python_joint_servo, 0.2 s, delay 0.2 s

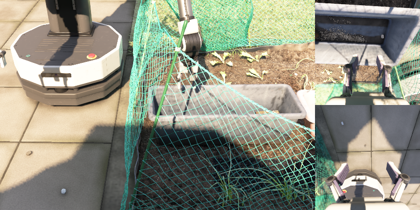R joints 121 -17 73 12 -47 7, 642 -105 467, 0 0 -100, 0 -100 0, 96. L joints 104 45 75 -30 -37 -15, 442 592 274, -19 0 -98, 5 -100 -1, 50. Torso joints 207. Camera 1712 480 1081, -81 -1 -58, -1 100 1
right.servo_j([2.109, -0.293, 1.281, 0.203, -0.820, 0.114])
right.gripper.move(0.096)
left.servo_j([1.820, 0.787, 1.311, -0.522, -0.646, -0.255])
left.gripper.move(0.050)
torso.move(0.207)

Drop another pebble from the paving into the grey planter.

left.servo_j([2.027, 0.847, 1.360, -0.634, -0.777, -0.206])
